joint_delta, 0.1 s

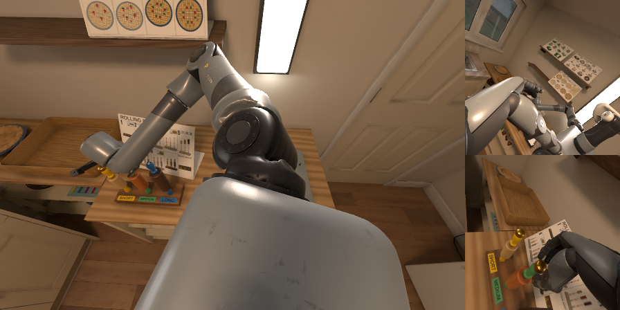R joints 63 71 -90 114 36 -70 111, 580 -267 292, -1 0 -100, 81 -58 -1, 34, tips 17 21 124, 26 72 125, 6 71 125, -13 41 66. L joints 16 60 68 114 -38 102 -105, 169 294 835, -27 -93 -24, -96 28 -1, 96, tips 17 13 122, 29 -106 123, 6 -107 125, -18 -107 121. Torso joints 870. Base. Head -71 54. Camera 73 -69 835, 19 -56 -81, -95 -32 0

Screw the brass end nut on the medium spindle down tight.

R486567485512453699317499t500501500i500500500m500501500r500500501 L500499500501500500500500t500500500 B500500500 E501500
